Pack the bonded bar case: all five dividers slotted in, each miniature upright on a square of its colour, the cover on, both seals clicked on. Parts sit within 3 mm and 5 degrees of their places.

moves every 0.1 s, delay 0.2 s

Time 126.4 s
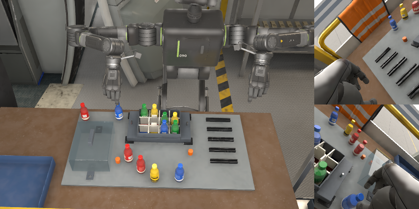C546 R457737484500600494497494400018t515524625i515571625m506544575r490540566l478539560e405712565 L600724476499600493521507597021t515478624i515428626m507457574r490460566l479461559e672697542

L559491506501493499500
L558492505501494499500
L559491505501494499500
L557492505500494500500
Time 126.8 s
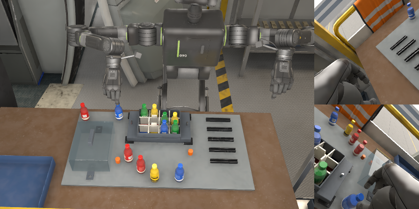C546 R457737484500600494497494400018t515524625i515571625m506544575r490540566l478539560e405712565 L623721478499600494512506599021t515478624i515428626m507457574r490460566l479461559e678707555

L553492505500494500500
L542494504500495500500
L528495503
L513498501500499499500
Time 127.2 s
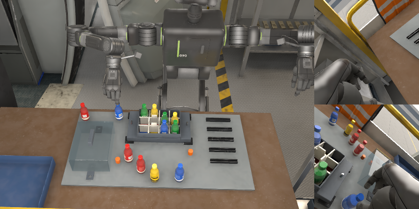C546 R458737484500600494497494400018t515524625i515571625m506544575r490540566l478539560e405712565 L644718480499600494505506600021t515478624i515428626m507457574r490460566l479461559e680714564

hold
hold
hold
hold
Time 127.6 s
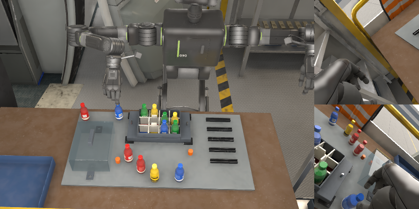C546 R457737484500600494497494400018t515524625i515571625m506544575r490540566l478539560e405712565 L648718480500600494504506600021t515478624i515428626m507457574r490460566l479461559e680714565

hold
R498500499 L498499499
R498501499
hold
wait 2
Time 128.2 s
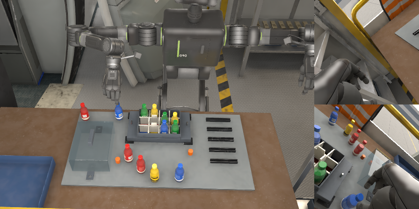C546 R457737484500600494497494400018t515524625i515571625m506544575r490540566l478539560e405713566 L647718480500600494504506600021t515478624i515428626m507457574r490460566l479461559e680714565

R499506500
R499512500500501500500
R499517500
R500515500
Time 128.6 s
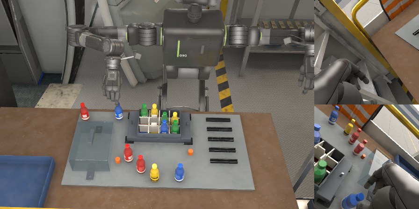C546 R457740484500600494497494400018t515524625i515571625m506544575r490540566l478539560e405713566 L647718480500600494504506600021t515478624i515428626m507457574r490460566l479461559e680714565

R499510500
R500504500
hold
hold
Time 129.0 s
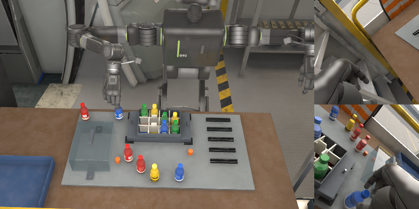C546 R457744484500600494496494400018t515524625i515571625m506544575r490540566l478539560e405714568 L647718480500600494504506600021t515478624i515428626m507457574r490460566l479461559e680714565

hold
Rt500506500i500495500
hold
Rt500506500i500495500
Rt500505500i500495500
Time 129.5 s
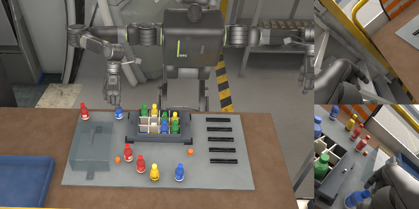C546 R457744484500600494496494400013t516528625i515567626m506544574r490540566l478539560e405714567 L647718480500600494504506600021t515478624i515428626m507457574r490460566l479461559e680714565

Rt499505500i500495500
Rt499505500i500495500
Rt499505500i500494500
Rt500506500i500494500
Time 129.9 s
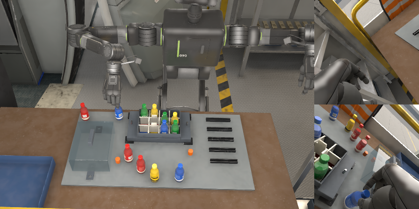C546 R457744484500600494496494400004t515533625i516562626m506544575r490540566l478539560e405714567 L647718480500600494504506600021t515478624i515428626m507457574r490460566l479461559e680714565

Rt501504499i501496499
Rt501509497i501491497m500500498r500501498l501500498
R499500500t502514494i503486494m500500497r500500497
Rm500500497r500500497l501500497
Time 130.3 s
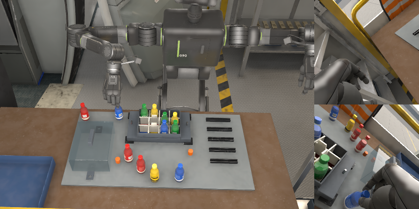C546 R457744484500600494496494400002t515535625i515560626m506544574r490540565l479539559e405714567 L647718480500600494504506600021t515478624i515428626m507457574r490460566l479461559e680714565

R499495500500499500500t501516495i502485495m500500497r500500497
R500487500m500500497r500500497l501500498
R503474499500496500500m500500497r500500497l500500498
R507460499500493500500t502515495m500500497r500500497l500500498
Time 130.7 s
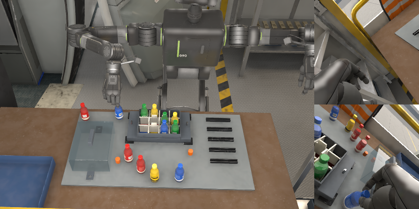C546 R457742484500600494497494400001t515536625i516560626m506544570r490540562l479539556e405714567 L647718480500600494504506600021t515478624i515428626m507457574r490460566l479461559e680714565

R514451498500490500500e503483481 Le500500499
R523450498500488500500m500500497r500501497l500501498
R534454497500488500500
R543463496501488500500m500500497r500501498l500501498
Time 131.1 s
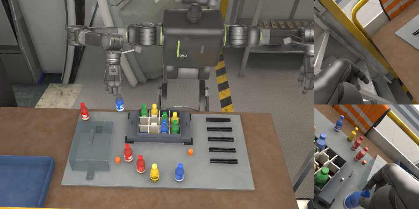C546 R462725483500600494509494401001t515536625i516560626m506544567r490540559l479540554e406708560 L647717480500600494504506600021t515478624i515428626m507457574r490460566l479461559e680714564

R549471495500488500500
R554479494500488500500m500501497r500501499l500501498
R555485494500488500500e521476462
R557490494500488500500e524476463
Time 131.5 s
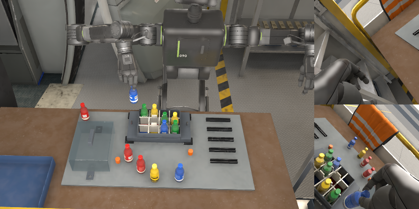C546 R483713481501600495527495404001t515536625i516560626m507545563r490541557l478541551e412698545 L647718480500600494504506600021t515478624i515428626m507457574r490460566l479461559e680714564

R553495495500489499500r499501499e524479468
R548500496500490499500
R535511497500491499500
R520527498500493499500
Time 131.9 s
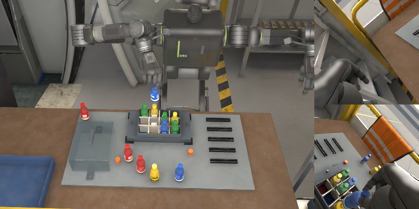C546 R502711479502600495540495408002t515536625i515560626m507545563r490542556l478542551e421690531 L647718480500600494504506600021t515478624i515428626m507457574r490460566l479461559e680714565

R508535499500495499500
R501531501
R499518501499499500500
R499508501
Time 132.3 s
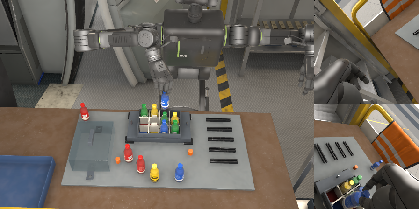C546 R508722478503600496547495412002t515536625i515560626m507545563r490542556l478542551e422694528 L647718480500600494504506600021t515478624i515428626m507457574r490460566l479461559e680714565

hold
hold
hold
hold
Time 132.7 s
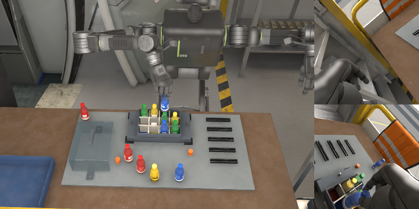C546 R508725478502600495547495412002t515536625i515560626m507545563r490542556l478542551e422695528 L647718480500600494504506600021t515478624i515428626m507457574r490460566l479461559e680714565

hold
R498498501
hold
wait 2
R499505501
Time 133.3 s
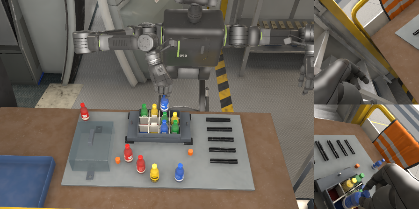C546 R507724478502600495547495412002t515536625i515560626m507545563r490542556l478542551e422695528 L647718480500600494504506600021t515478624i515428626m507457574r490460566l479461559e680714565

R499513501501500499500
R499524501
R499531501
R499534501e496512501
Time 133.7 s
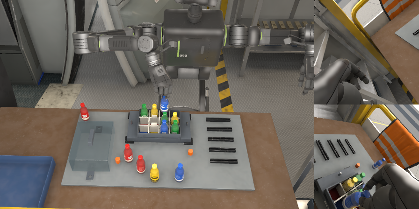C546 R507728479503600496547495412002t515536625i515560626m507545563r490542556l478542551e421697528 L647718480500600494504506600021t515478624i515428626m507457574r490460566l479461559e680714565

R499531501
R500523501
R500515501
hold
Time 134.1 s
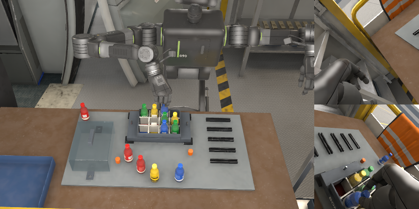C546 R507741479503600496547495412002t515536625i515560626m507545563r490542556l478542551e420702528 L647718480500600494504506600021t515478624i515428626m507457574r490460566l479461559e680714564

R499502500
hold
R498501500500500500500
hold
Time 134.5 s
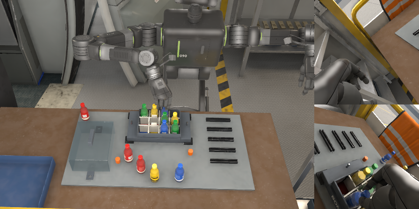C546 R508743479503600496547495412001t515536625i516560626m507545563r490542556l478542551e420703528 L647718480500600494504506600021t515478624i515428626m507457574r490460566l479461559e680714564

Rt500507498i501492498
R499501500500501500500t499500500i500499500
Rt500499500i500501500
R499501500500500500500t500499500i500502500
R499500500t501498500i500502500
R499498500500499500500t500498500i499503500
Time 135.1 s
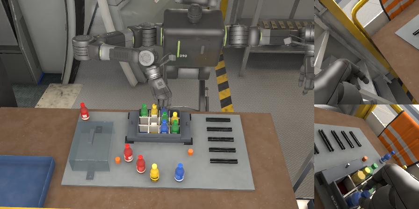C546 R508743479503600495546494411004t515534625i515561626m507545563r490542556l478542551e419703528 L647718480500600494504506600021t515478624i515428626m507457574r490460566l479461559e680714564

R499493501t500492499i499507499m500499504r500500503l500499503
R499486501t500490499i500508499r500499504
R498478498500503500500t500492500m500499508r501497504l501498506
R497470494500507500500t500496500m500500505r500499505l501499504
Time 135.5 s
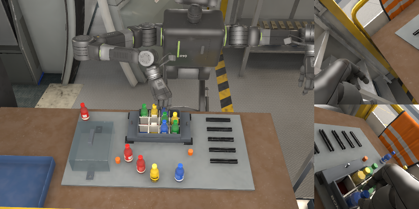C546 R507742479503600496547495412011t515529624i515566626m507544565r490542558l478541552e420702528 L647718480500600494504506600021t515478624i515428626m507457574r490460566l479461559e680714564

R494472484500512500500m500500506r500500504l500500503
R489482472500516500500m500500502r500500504l500500502
R485495462500518500500m500500502r500500502e510494489
R483501457500519500500m500500502r500500502l501500501e511495488
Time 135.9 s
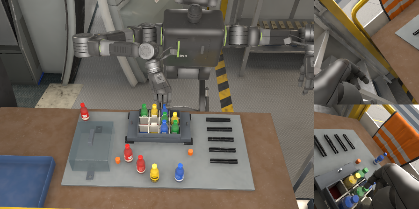C546 R506732475503600495537495407019t515523624i515571625m507544572r490541563l478540557e422698526 L647718480500600494504506600021t515478624i515428626m507457574r490460566l479461559e680714564

R483503457500519500500l501500501
R483505457500520500500
R484504458499520500500i500499500
R483505458499520501500l500499501
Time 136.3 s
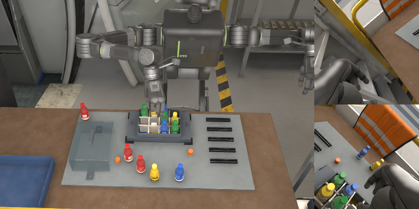C546 R500732458502600495512495401019t515523624i515571625m507544574r490540566l479540559e427697521 L647718480500600494504506600021t515478624i515428626m507457574r490460566l479461559e680715564

R483504458499519501500 L499499501
R483505458500519500500
R484505457500519500500
R484505457499519500500
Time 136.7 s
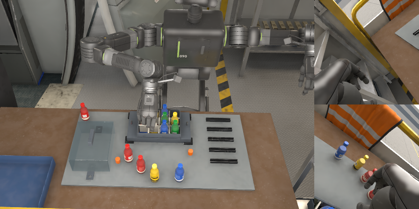C546 R494734441500600495485495401019t515523624i515570625m507544574r490540566l479539560e434697514 L647718480500600494504506600021t515478624i515428626m507457574r490460566l479461559e680714564

R484504458499519501500
R484504461499519500500
R486502467499516500500
R489502476499511500500
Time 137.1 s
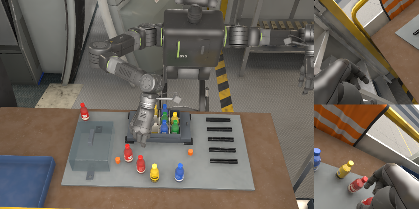C546 R487737424498600496460495408019t515523624i515570625m507544574r490540566l479539560e445697505 L647718480500600494504506600021t515478624i515428626m507457574r490460566l479461559e680714564

R494501486499506500500
R497500495
hold
hold
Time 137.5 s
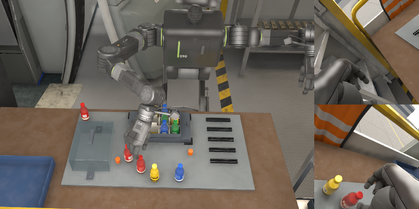C546 R484738415498600495448495415019t515523624i515570625m507544574r490540566l479539560e450698502 L647718480500600494504506600021t515478624i515428626m507457574r490460566l479461559e680715564

hold
R498505500500501501500
R498512500
R499517500
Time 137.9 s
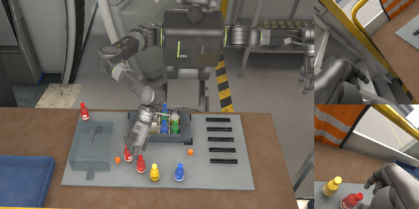C546 R484738415498600495447495415019t515523624i515570625m507544574r490540566l479539560e450698502 L647718480500600494504506600021t515478624i515428626m507457574r490460566l479461559e680715564

R499516500
R499510501
hold
hold
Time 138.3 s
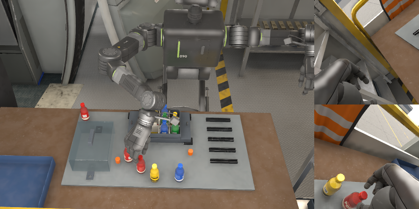C546 R484744414497600495447495415019t515523624i515570625m507544574r490540566l479539560e450701502 L647718480500600494504506600021t515478624i515428626m507457574r490460566l479461559e680715564

hold
Rt500502500i499498500
Rt500505500i499496500
Ri500496500
Rt500504500i500495500
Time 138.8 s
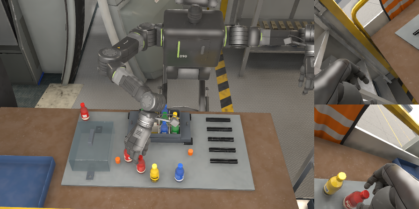C546 R484744414497600495447494415017t515524624i515569625m507544574r490540566l479539560e450701502 L647718480500600494504506600021t515478624i515428626m507457574r490460566l479461559e680715564

Rt500504500i500495500
Rt500504500i500495500
Ri501495500
Rt500504500i501495500
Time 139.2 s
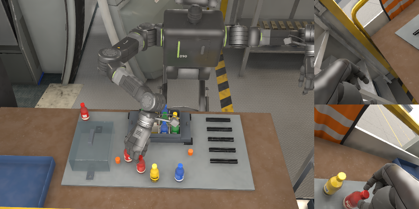C546 R484744414497600495447494415008t515530624i515563625m507544574r490540566l479539560e450701502 L647718480500600494504506600021t515478624i515428626m507457574r490460566l479461559e680715564

Rt500504500i501495500
Rt500502500i500499500
Rt500504499i500495498l500501499
Rt501509497i501490496m500500497r500500497l501501498
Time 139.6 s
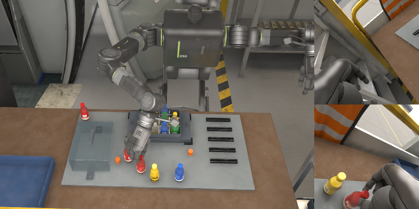C546 R484744414497600495447494415004t515533625i516560626m507544574r490540566l479539560e450701502 L647718480500600494504506600021t515478624i515428626m507457574r490460566l479461559e680715564

R499498501t501513496i502486495l501500497
R499491501500498500500i502488496m500500497r500500497l501500497
R500480503500496500500i502487496m500500497r500500497
R503466510500491500500t502513496m500500497r500500497l501500498
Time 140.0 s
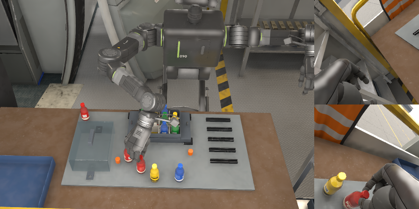C546 R484744414497600495447495415002t515533624i516558625m507544572r490540563l479539557e450701502 L647718480500600494504506600021t515478624i515428626m507457574r490460566l479461559e680715564

R508456519500485500500m500500497r500500497l500500498
R514455529500481500500e482479516
R519460538500480500500m500500497r500501497l500500498e480482519
R523467545500479500500e480485519
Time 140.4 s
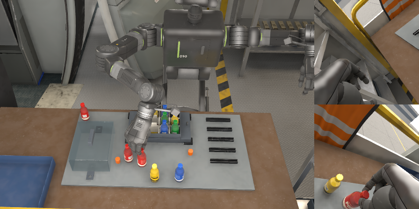C546 R486731419497600495460494408002t515533624i516558625m507544568r490540560l479539554e446694506 L647718480500600494504506600021t515478624i515428626m507457574r490460566l479461559e680714564

R525473549500479500500m500500497r500501498l500501498
R526479550501480499500
R527482551501480499500m500500497r499501499
R526485552501480500500
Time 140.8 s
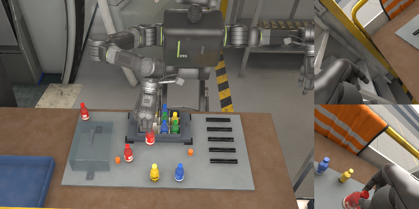C546 R495719436498600494487494401002t515533624i516558625m507544565r490541557l479540552e438690513 L647718480500600494504506600021t515478624i515428626m507457574r490460566l479461559e680714564

R526487553500480500500m500501498r500501499l500501499
R527489554501479500500
R527491553501479499500
R527495551501480499500e494495508
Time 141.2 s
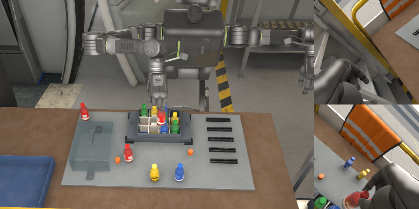C546 R506714456500600494514494401003t515533624i516558625m507545562r490542556l478541551e433688518 L647718480500600494504506600021t515478624i515428626m507457574r490460566l479461559e680714564

R524502547501482500500
R517516534501485500500
R510529520501488500500
R503532508501493499500
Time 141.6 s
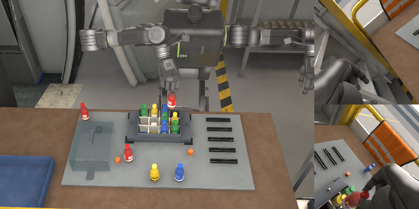C546 R517713475501600494539494408003t515533624i516558625m507545562r490542556l478541551e432687520 L647718480500600494504506600021t515478624i515428626m507457574r490460566l479461559e680714565

R500525502
R499514501
hold
hold
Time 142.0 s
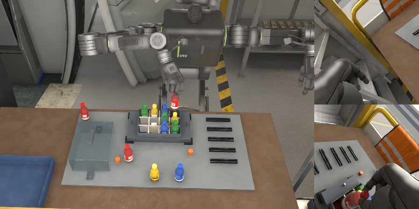C546 R518724478502600495547495412003t515533624i516558625m507545562r490542556l478541551e430693519 L647718480500600494504506600021t515478624i515428626m507457574r490460566l479461559e680714565

hold
hold
R498510499500500499500
R499522498
